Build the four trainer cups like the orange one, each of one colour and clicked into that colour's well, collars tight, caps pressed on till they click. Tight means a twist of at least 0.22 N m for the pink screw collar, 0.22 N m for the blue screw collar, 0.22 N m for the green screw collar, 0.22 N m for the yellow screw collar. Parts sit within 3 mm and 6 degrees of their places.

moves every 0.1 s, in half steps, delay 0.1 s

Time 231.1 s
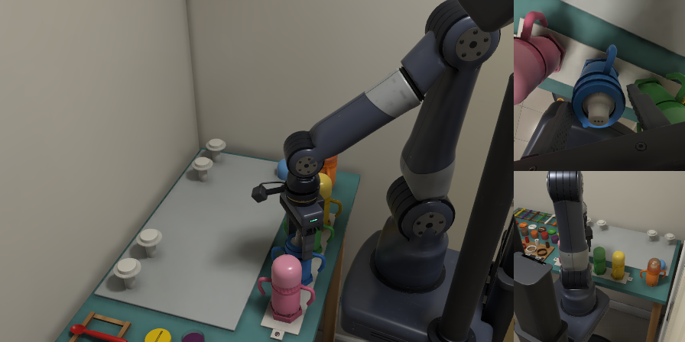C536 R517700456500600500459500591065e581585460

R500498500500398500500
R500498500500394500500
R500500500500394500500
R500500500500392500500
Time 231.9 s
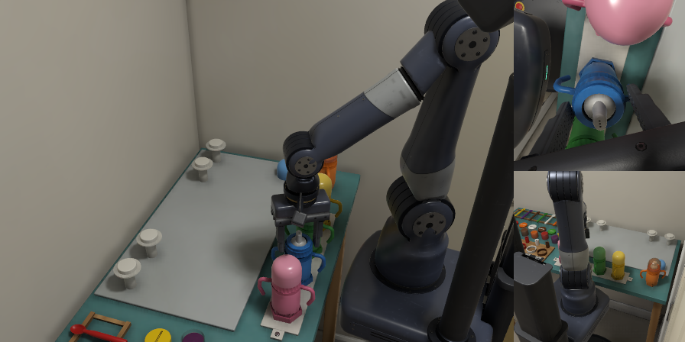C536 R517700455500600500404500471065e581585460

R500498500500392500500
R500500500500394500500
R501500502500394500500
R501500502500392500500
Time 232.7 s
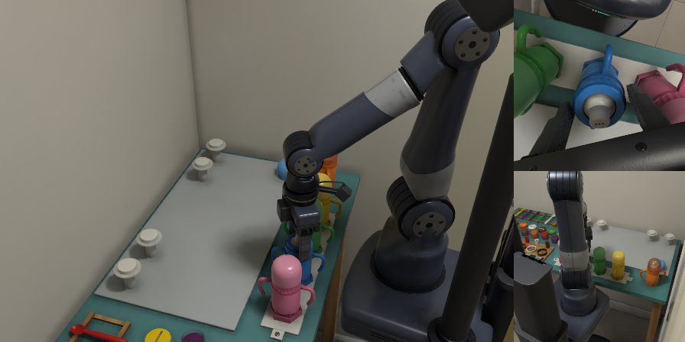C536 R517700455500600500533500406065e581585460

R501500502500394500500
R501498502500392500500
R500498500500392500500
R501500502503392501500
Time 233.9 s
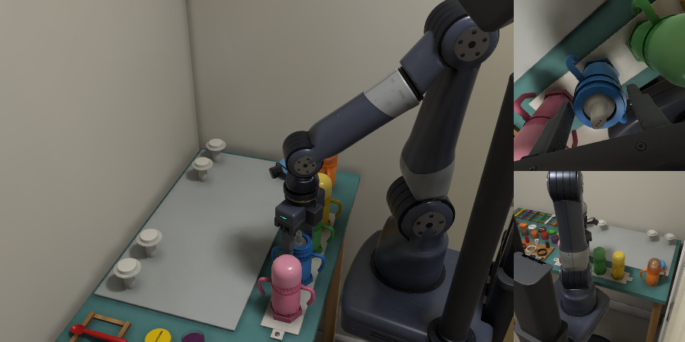C536 R517700455500600500562500579065e581585460

R500498500500500500490
hold
hold
hold
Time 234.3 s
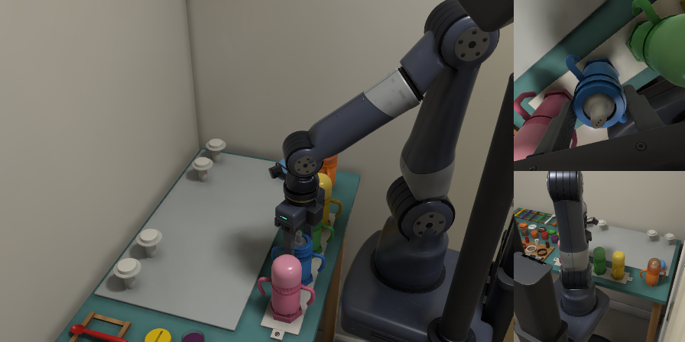C536 R517700455500600500562500579057e581585460

R498500501500518500500
R498500501500558500500
R500500500500592500500
R500502500500608500500
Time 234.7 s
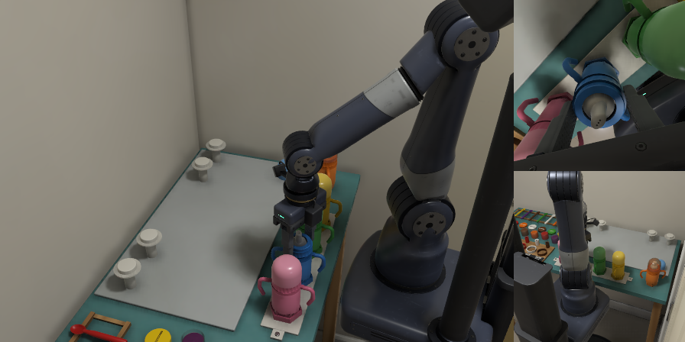C536 R517700455500600500575500566057e581585460

R499502503500610500500
R499502503500606500500
R500502500500606500500
R500502500500606500500
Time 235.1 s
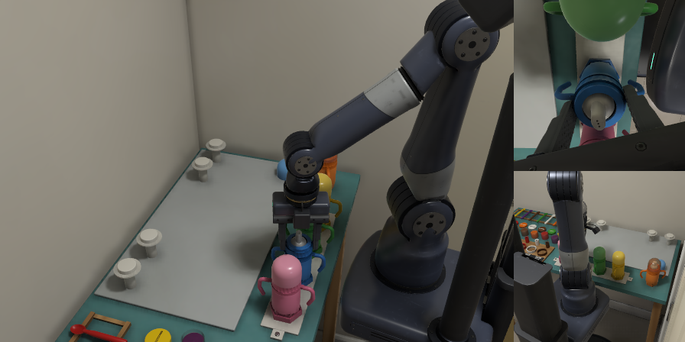C536 R517700455500600500600500491057e581585460

R501502502500606500500
R501502502500608500500
R500502500500608500500
R500502500498606501500
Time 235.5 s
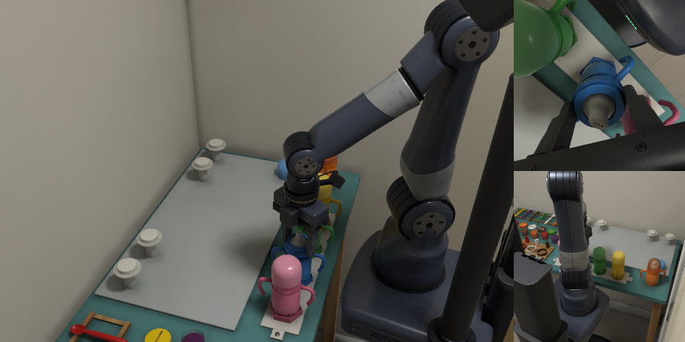C536 R517700455500600500562500422057e581585460

R501502502498608501500
R501502502500608500500
R500502500499606498500
R500502500497606499500
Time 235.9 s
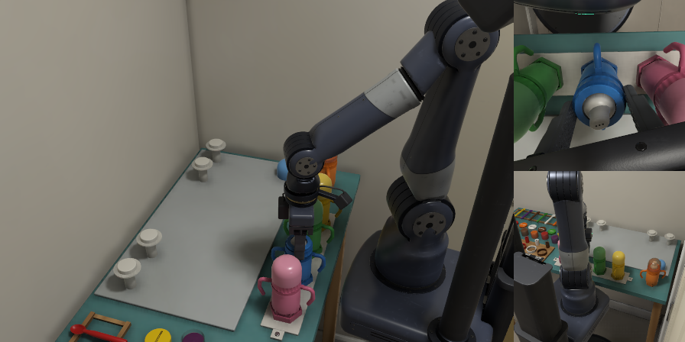C536 R517700455500600501487501401057e581585460

R500502500498608501500
R500502500500608500500
R500502500498606501500
R500502500498608501500
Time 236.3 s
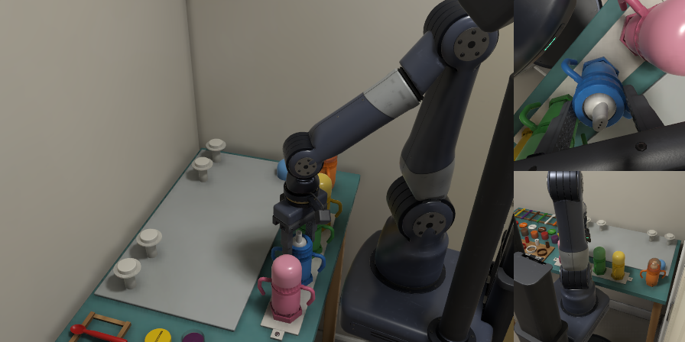C536 R517700455500600501414501449057e581585460

R500502500498608501500
R500502500500606500500
R500502500500608500500
R500502500498608501500
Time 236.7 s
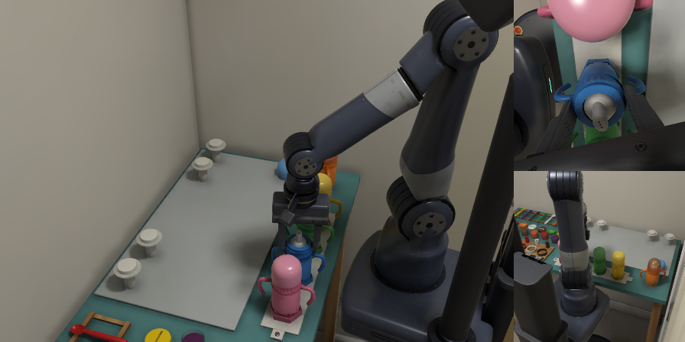C536 R517700455500600501401500517057e581585460

R500502500498606501500
R498502501500608500500
R498502501500592500500
R498502501498548501500
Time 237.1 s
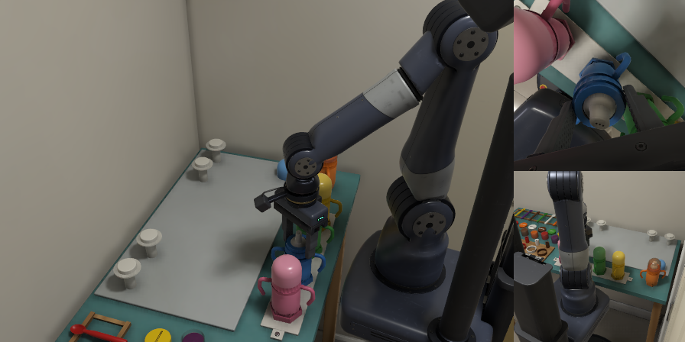C536 R517700455500600500444500583057e581585460

R498500501498514501500
hold
hold
R500500500500500500508
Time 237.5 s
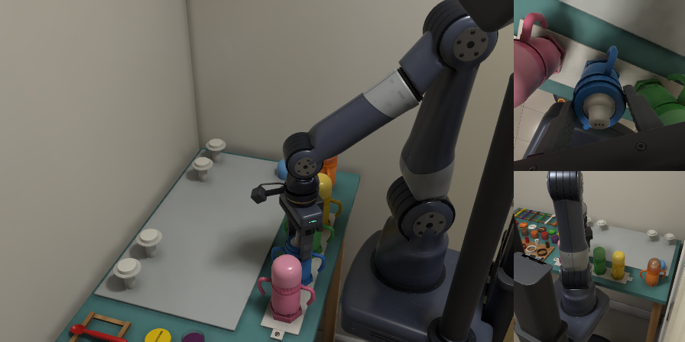C536 R517700455500600500464500593057e581585460

hold
hold
R499500503
R501500502500484500500
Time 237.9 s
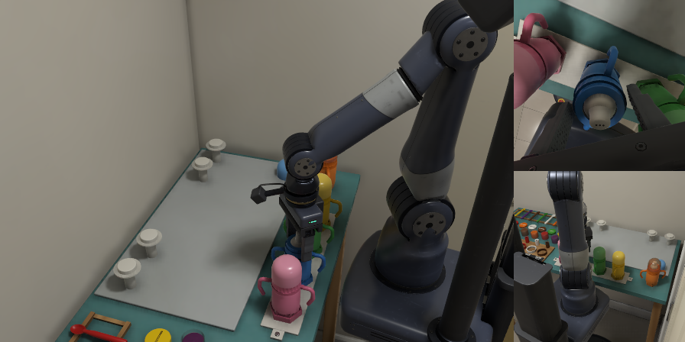C536 R517700455500600500464500593065e581585460

R501500502500444500500
R501498502500412500500
R500498500500400500500
R500500500500398500500
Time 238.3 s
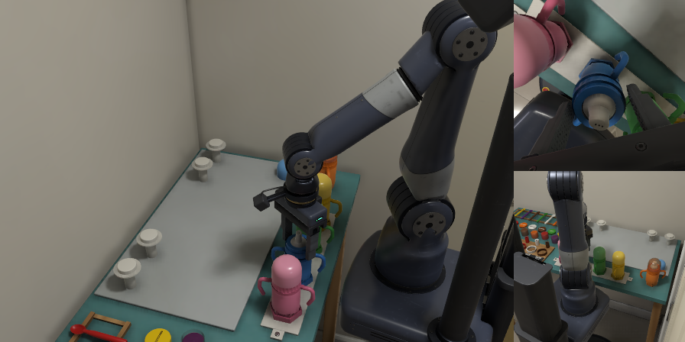C536 R517700456500600500433500574065e581585460

R501500502500400500500
R501500502500400500500
R501500502500400500500
R500500500500398500500
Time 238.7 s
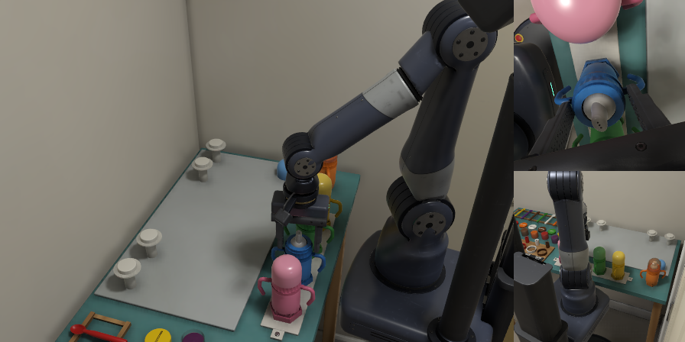C536 R517700455500600500400500507065e581585460

R500500500500398500500
R500500500500398500500
R501498502500400500500
R501498502500400500500
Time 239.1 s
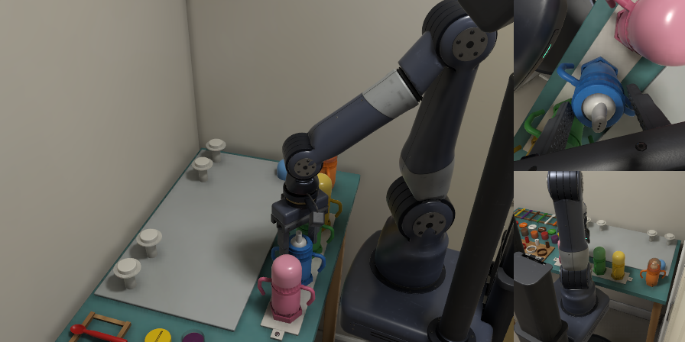C536 R517701455500600500424500435065e580585460

R501500502500400500500
R500500500500400500500
R500500500500398500500
R501500502500400500500
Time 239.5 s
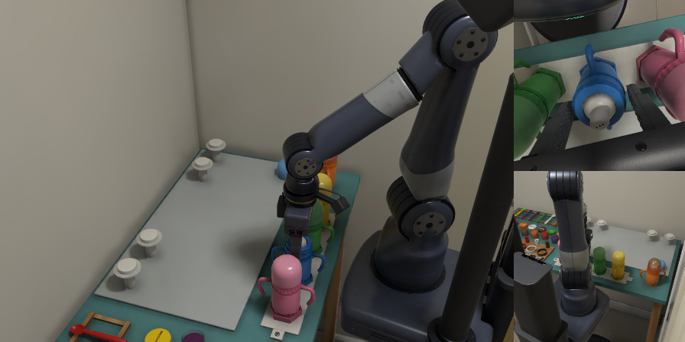C536 R517700455500600500489500401065e581585460

R501500502500400500500
R501500502500398500500
R500498500500398500500
R500498500500400500500
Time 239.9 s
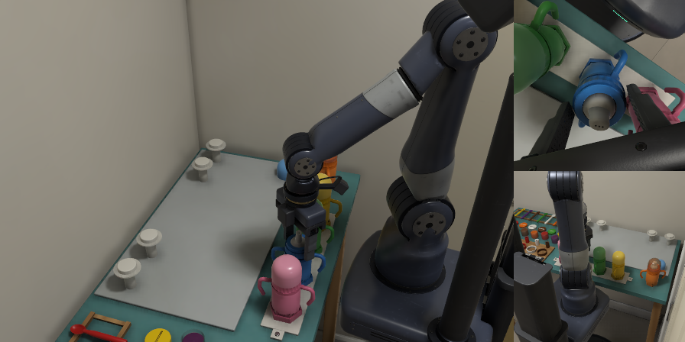C536 R517701455500600500561500421065e581585460

R501500502500400500500
R501500502500400500500
R501500502501398502500
R500500500501398502500
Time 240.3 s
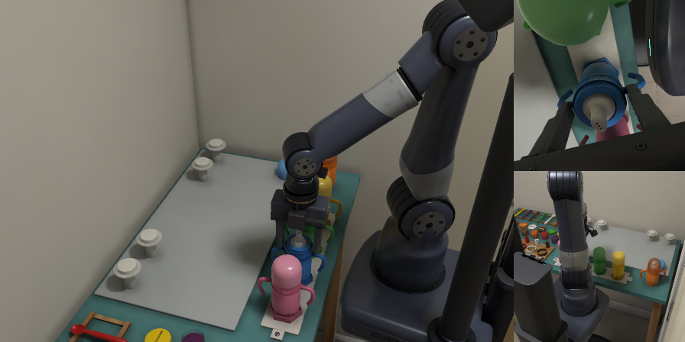C536 R517700455500600500599500484065e581585460

R500500500500398500500
R501500502500406500500
R501500502500424500500
R501498502500444500500
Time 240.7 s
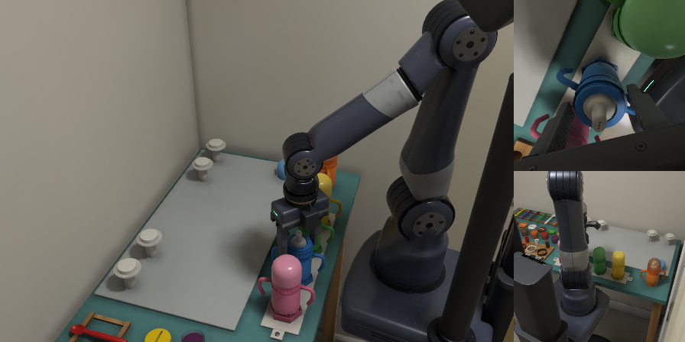C536 R517701455500600500583500555065e581585460

R500498500500464500500
R500500500500480500500
hold
R501500502500498500500
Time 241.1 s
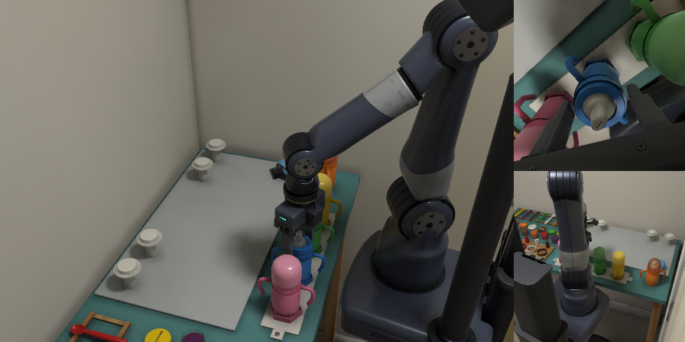C536 R517700455500600500563500578065e581585460

hold
hold
hold
R500498500500500500487
hold
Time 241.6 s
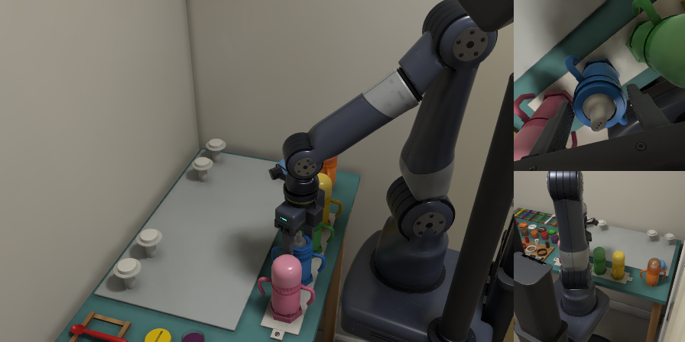C536 R517701455500600500562500578065e581585460

hold
R500500500
R500500500498504501500
R500500500498536501500
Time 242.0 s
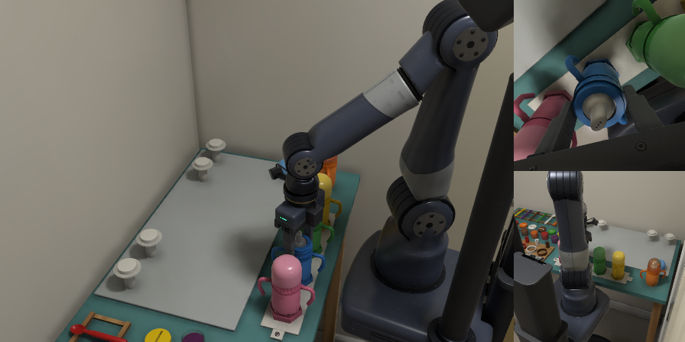C536 R517700455500600500562500578057e581585460

R500502500500580500500
R500502500500604500500
R500504500498606501500
R500504500498608501500
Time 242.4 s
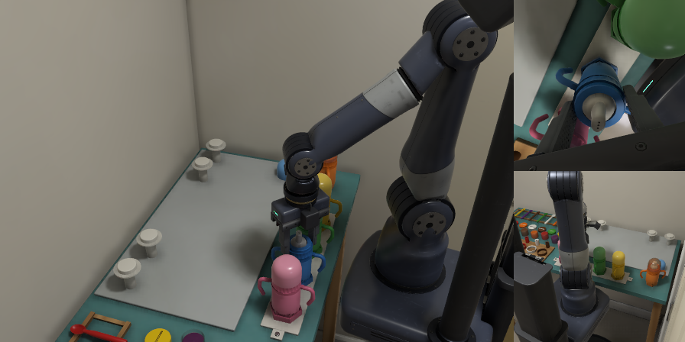C536 R517700455500600500592500540057e581585460

R498504501500608500500
R498504501500606500500
R500504500498610501500
R498504501498610501500
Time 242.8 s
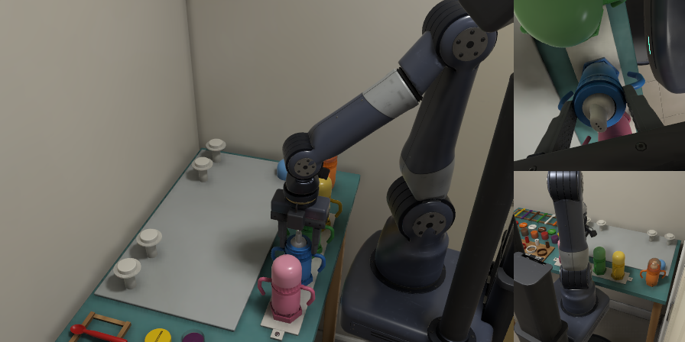C536 R517701455500600500592500461057e580585460

R498504501500608500500
R498504501500608500500
R498504501500610500500
R498504501500608500500
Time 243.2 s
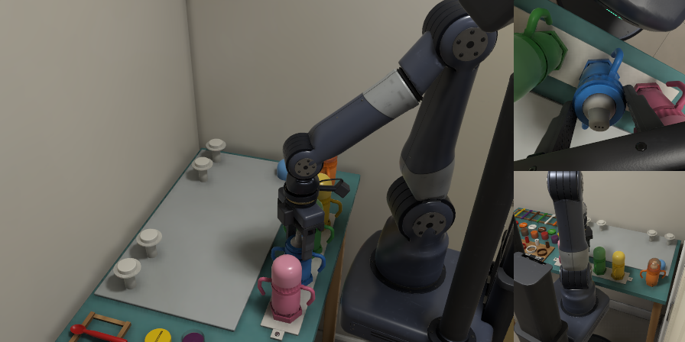C536 R517701455500600500524500403057e580585460

R498504501498608501500
R498504501498608501500
R498504501500608500500
R498504501498606501500
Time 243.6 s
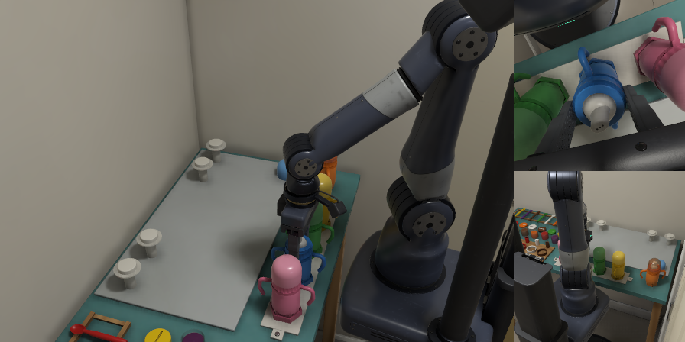C536 R517701455500600500455500411057e580585460

R499504503498610501500
R498504501500610500500
R498504501500608500500
R499504503498596501500
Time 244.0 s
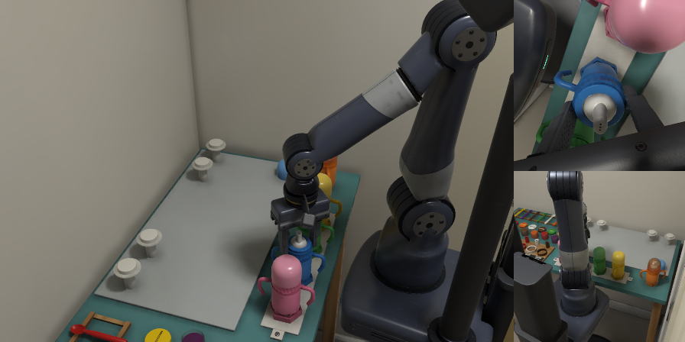C536 R517701455501600500404501471057e580585460

R499504503498582501500
R498504501500568500500
R498502501500556500500
R498502501500546500500
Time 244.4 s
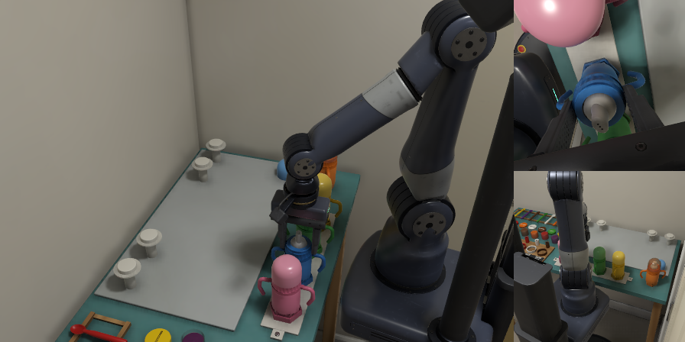C536 R517701455500600500406500533057e580585460

R499502503500538500500
R501502502501524502500
hold
hold
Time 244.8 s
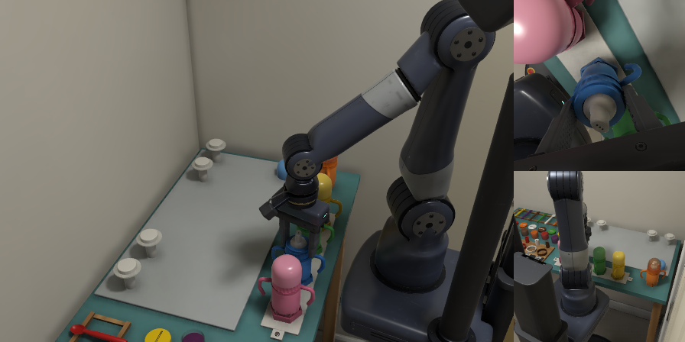C536 R517701455500600500417500556056e580585460

R499500503500504500512
hold
hold
hold
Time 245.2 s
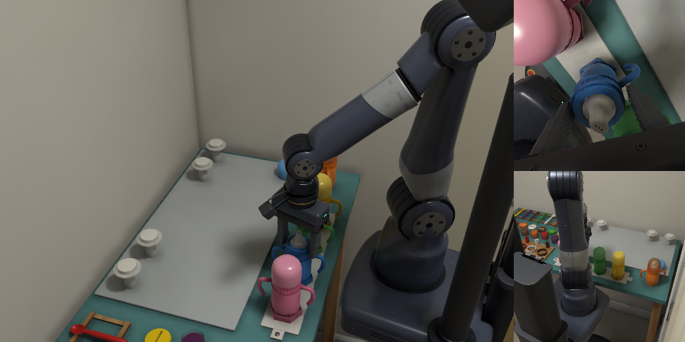C536 R517701456500600500418500558068e580585460

hold
hold
R502478504
R501454513
R500438537500506500500
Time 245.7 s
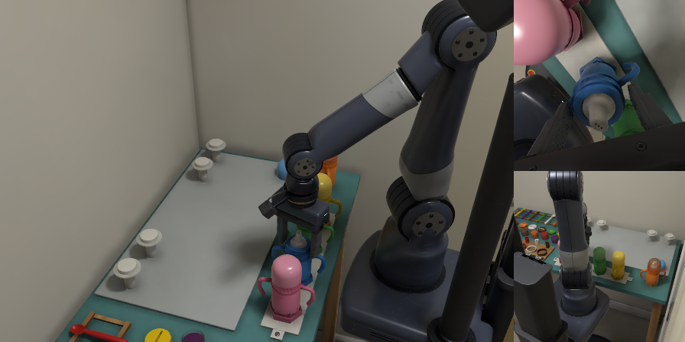C536 R517700456500600500419500558068e582585460

R500434562500512500503
R500446582500518500500
R497462595500524500500
R496476600502528499500
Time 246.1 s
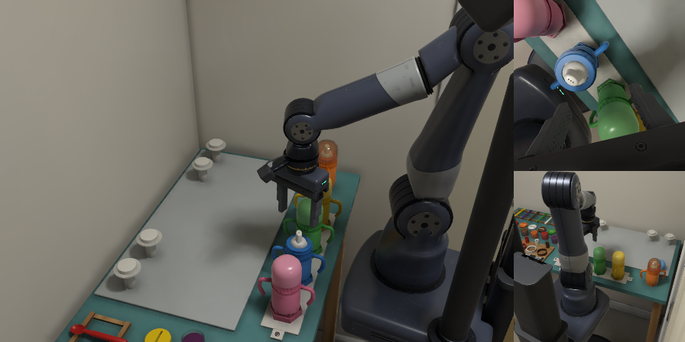C536 R517686468500600500424500565071e591586459

R497488602502528499500
R499496606502528499500
R499500606502528499500
R497502607502528499500
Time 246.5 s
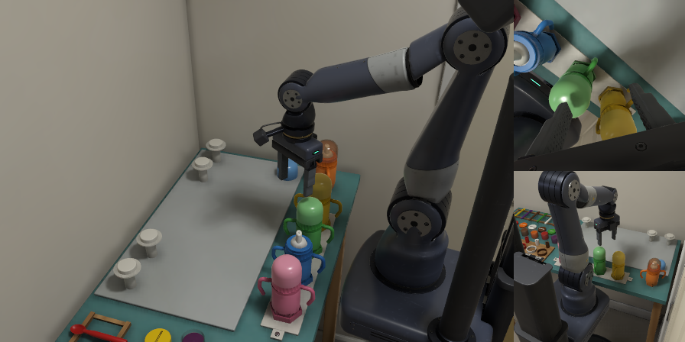C536 R517683490500600499439500579071e585586457

R497506607502528499500
R497510607502528499500
R498514604502528499500
R499518606503530501500
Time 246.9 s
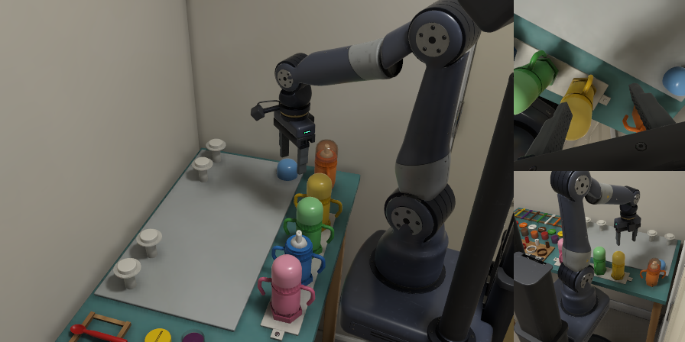C536 R516684513500600499457501590071e574586464

R498524604503530501500
R496530600500528500500
R497538598500528500500
R499552590502528499500
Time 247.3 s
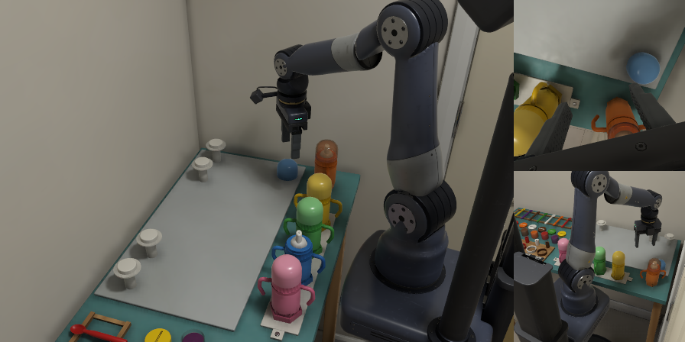C536 R516689535500600499477501597071e564588478

R498564579502526499500
R498566554503524501500
R499562532503520501500
R501546513502512499500
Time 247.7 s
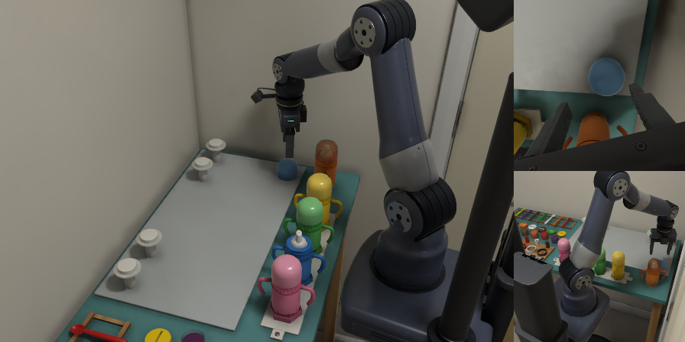C536 R516702552500600499497501600071e556595494

R501530506500508500500
R501514502
R502504499
hold
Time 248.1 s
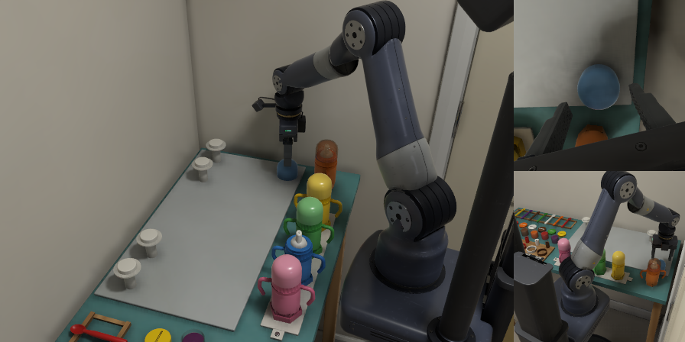C536 R516709554500600500504500600071e554598498

hold
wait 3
R501498497
hold
hold
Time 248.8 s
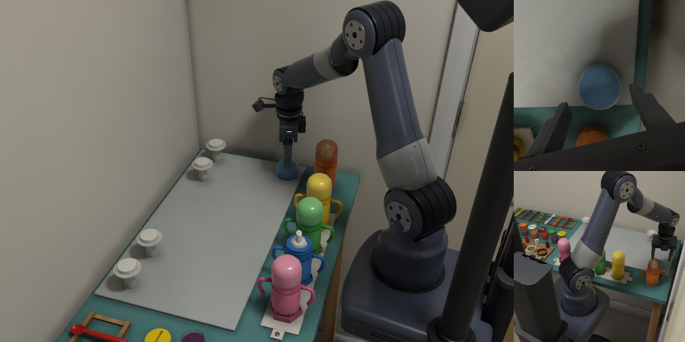C536 R516709554500600500504500600071e554598498

R502500499
hold
R502512499
R500534500
R500550500
R500554500
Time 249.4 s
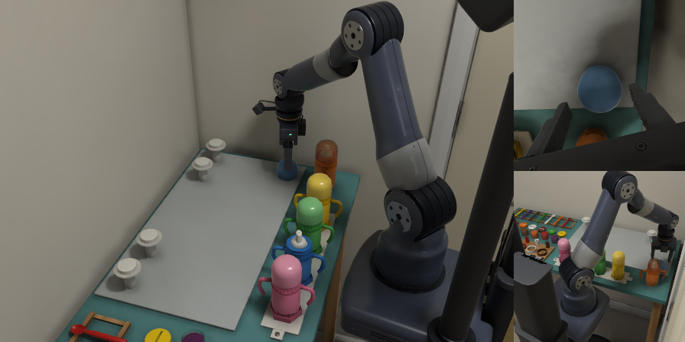C536 R516712554500600500504500600071e553599499

R502542499
R502524499
R502510499
hold
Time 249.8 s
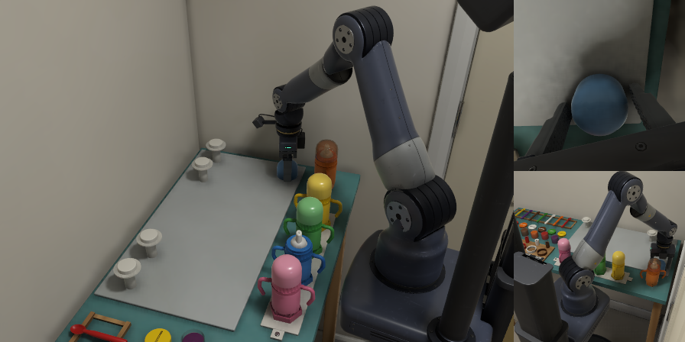C536 R516722554500600500504500600071e550602504

hold
R500498500500500500484
hold
hold
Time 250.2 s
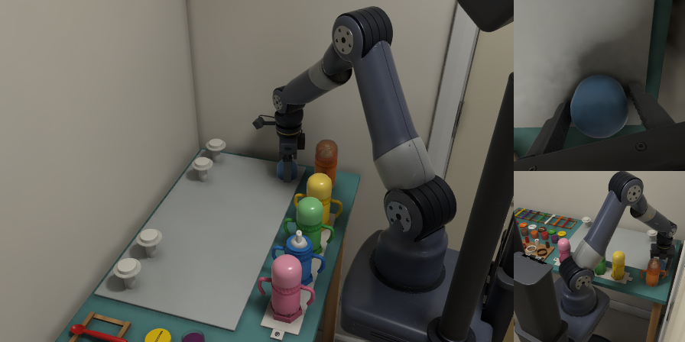C536 R516722554500600500504500600065e550602504

hold
hold
hold
R502476499
R502448499
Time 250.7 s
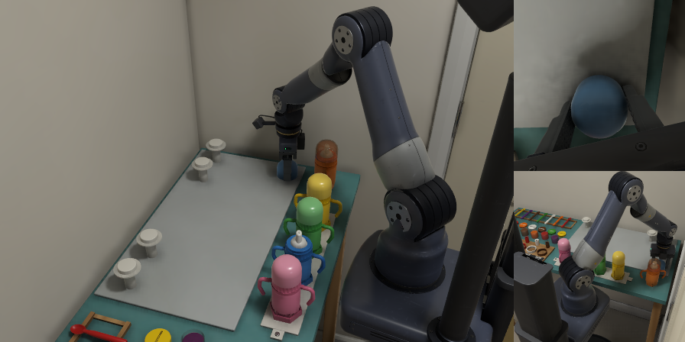C536 R516722554500600499504501600057e549602504

R501418497500498500500
R502400495500494500500
R501392490500492500500
R501394481500490500500
